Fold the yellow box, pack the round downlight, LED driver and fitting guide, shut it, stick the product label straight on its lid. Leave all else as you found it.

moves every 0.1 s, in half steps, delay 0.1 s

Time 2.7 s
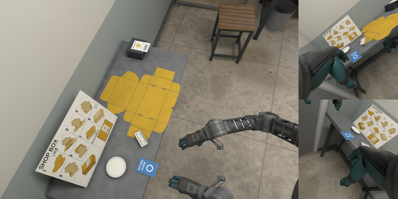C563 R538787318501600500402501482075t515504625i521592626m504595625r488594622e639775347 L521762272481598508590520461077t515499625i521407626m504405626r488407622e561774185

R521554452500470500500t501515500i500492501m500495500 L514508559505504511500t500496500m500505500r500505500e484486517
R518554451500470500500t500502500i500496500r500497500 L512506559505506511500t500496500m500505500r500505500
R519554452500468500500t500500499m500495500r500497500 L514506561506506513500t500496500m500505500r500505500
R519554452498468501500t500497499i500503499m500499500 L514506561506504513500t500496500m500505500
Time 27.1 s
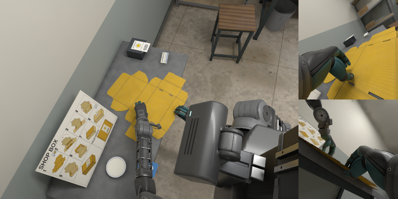C563 R522793373422535552471406520011t515534624i521560626m504560625r488560622e633745322 L471785375492591540518541410030t515475625i521431626m504431625r488430622e485728247

Rt500505499i500497499m500499500
Rt501516494i500490496m500496498r500496500
Rt503526487i499483493m501492497
Rt504529485i499481492m501491496
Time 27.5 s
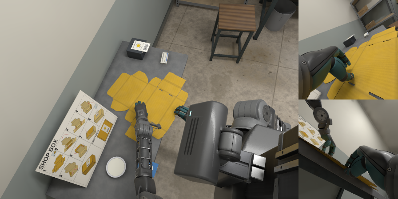C563 R522793373422535553471406520002t516541622i521557624m504558624r488557622e633745322 L471785375492591540518541410030t515475625i521431626m504431625r488430622e485728247

Rt505531481i498479490m500491495r501493497
Rt505532481r501492497
Rt504534479i495478489m500490495e495502491
R499502498500500500500m501490496e490506467
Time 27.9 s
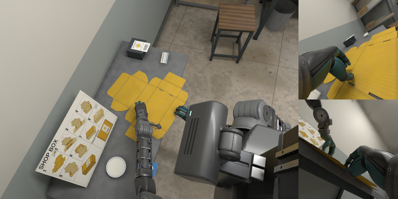C563 R522793373422534553472406519000t517543622i523555624m504557623r488555622e633745322 L471785375492591540518541410030t515475625i521431626m504431625r488430622e485728247

Ri496478489e484510446
Re480510439
Re478508440
R498502499497498497500e476506442
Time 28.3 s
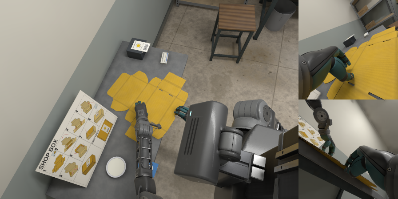C563 R522793373422534553472406519000t516542622i522555624m504556624r488555622e630747314 L472785375492591540518540410030t515475625i521431626m504431625r488430622e485727247

R498494499490500486500e496492453 L500506500
R496486501482500474500 L500510500
R495480504478500467500 L500514500
R495478506475500466500 L500514500
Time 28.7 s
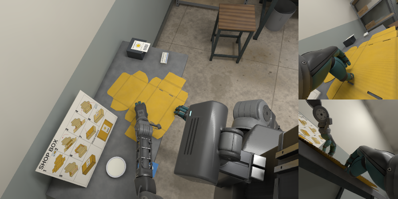C563 R521792373425543551465409524000t516542622i522555624m504556624r488555622e630745305 L471786375492591540518540410030t515475625i521431626m504431625r488430622e485728248

R494476506475500466500 L500514500
R490476509475500466500 L500518500t500501500
R488476510475500466500 Lt500503500
R486476510475500466500 L498516501
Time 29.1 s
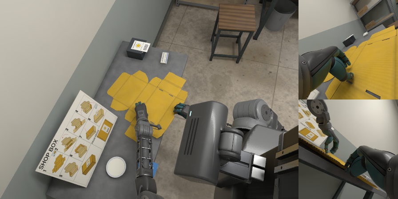C563 R521788373438566542445425537000t516541623i522554624m504556624r488554622e634741301 L472787375492591540518541410027t515473624i521431626m504431625r488430622e486728248

R485478511475500466500e487514506 Lt501506501
R483478512475500466500e488522529
R481480514477500465500t505536478m500492497e487528552 Lt501507502
R479484515477500465500e487532581 Lt501508502
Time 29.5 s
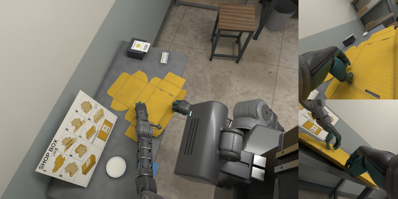C563 R519785374455584530430446547000t516541623i522554624m504555623r488554621e632742302 L472788375492592540518540410026t515472623i521431626m504431625r488430622e486728248

R479486515475500466500e486530611 Lt501509502
R478488517474502464500e474530623
R476490518474502464500e454532612 Lt501510503
R476492518476502463500e436536599 Lt501510503
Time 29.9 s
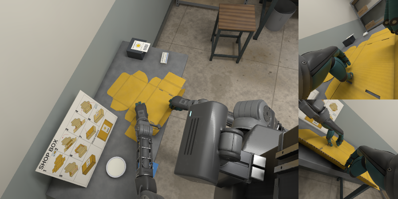C563 R516782376477596516420472553000t516541623i522554624m504555624r488554621e630748321 L472788376492591540518540410027t515473623i521431626m504431625r488430622e486728248

R476496518477500465500 Lt501510502
R476498518475500466500 Lt501511502
R474500518474500464500 Lt501511501
R474504518474500464500 Lt501511501
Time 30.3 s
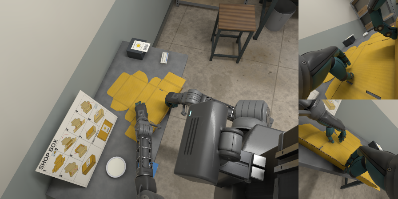C563 R513780378500600500417500556000t516541623i522553624m504554623r488553621e617754339 L472787376492591540517540410028t515474624i521431626m504431625r488430622e485727248

R472506519477500465500 Lt501512501
R470510519477502465500
R470514519476502463500
R470518519474500464500
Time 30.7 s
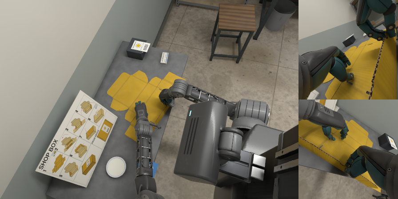C563 R509779381523596485420528553000t516541623i522553624m504554623r488553621e599756353 L472787376492591540517541410029t515475624i521431626m504431625r488430622e486727248

R472522517475500466500
R474526516477500465500
R476530516477500465500 Lt501511502
R475536514477500465500
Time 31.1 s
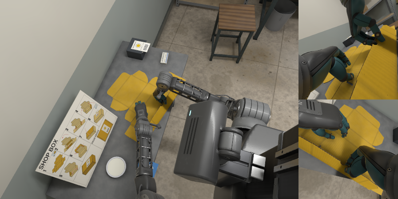C563 R504782385545584470430554547000t516542622i522553624m504554624r488554621e581754362 L471787376492591540517541410029t515475624i521431626m504431625r488430622e486727248

R477546513477502465500
R479554513479502467500 Lt500511501
R486548508487500479500m501493496
Ri498486492m501496497r500497499 L500520494t501512501
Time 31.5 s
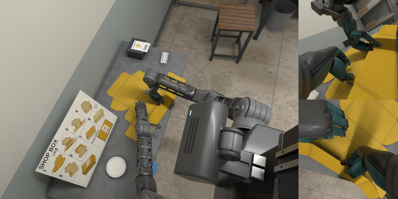C563 R500786388563565457446576536000t516537623i521548622m504550622r488551620e564749366 L472787376492591540517541410029t515475625i521431626m504431625r488430622e486727248

R510518493507500510500t506546475i499491495m500499499
R521502485518502526500 Lt500511501
R528490481523502535500r500499500
R533484478523500535500i499488493
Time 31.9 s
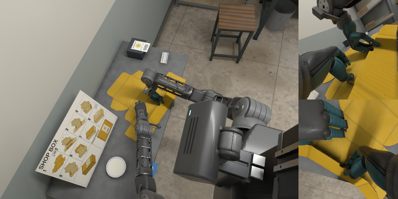C563 R499786388561568459444573538000t515534624i520546621m504548620r488548619e566750366 L471787376492591540517541410030t516476624i521431626m504431625r488430622e485727248

R535484477522500533500t506540477i499485491m501496498
R535484477522502533500t506538478i499483490
R535490477522502533500m501494497
R535496477522500533500 L502516493t499511501
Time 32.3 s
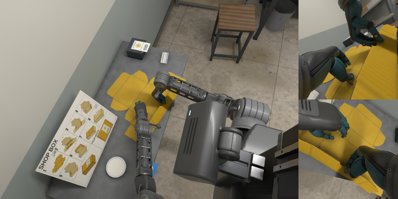C563 R503781385543586472429551548000t515539623i521550622m505551621r487551621e582754362 L471787376492591540517540410030t516476624i521431626m504431625r488430622e485727248

R533498479522500533500 L502494493
R533500479522502531500 L502470493
R523504485515502523500 L501466496
R511506495 Lt500495500
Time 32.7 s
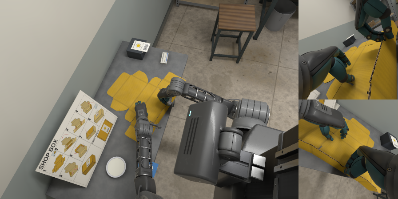C563 R509779381522597486420526554000t516538623i521549622m505551621r488550621e600755354 L472785375492592539518540410038t515484625i521431626m504431625r488430622e484727247

Lt500491499
Lt500491499
hold
hold
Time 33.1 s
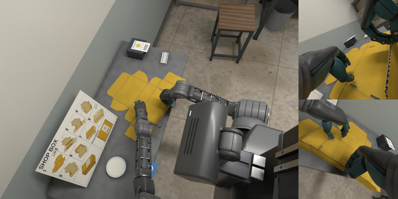C563 R510779381517598489419520554000t516538623i521549622m505551621r488550621e604755351 L471782376492591540518540410032t515478625i521431626m504431625r488430622e484727247

Lt500499500
Rt505538478i499484492
L502502499
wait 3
R520502496500502500500 L496472495500492485500
R539498492500504500500 L491446490498486471500i500499500
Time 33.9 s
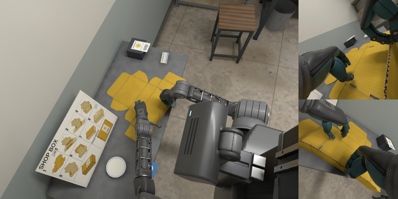C563 R510779381517598489419520554000t516538623i520549622m505551621r488550621e604755351 L472782376492591540518540410030t515476624i521431626m504431625r488430622e484727247

R553498488500506500500 L485436486497482463500e466470483
R553500488499506498500 L487448485497482463500e467464487
R553500488499506498500 L486460488497480463500e474472489
R551504489500506500500 L488468489497480463500m500499500e481476491
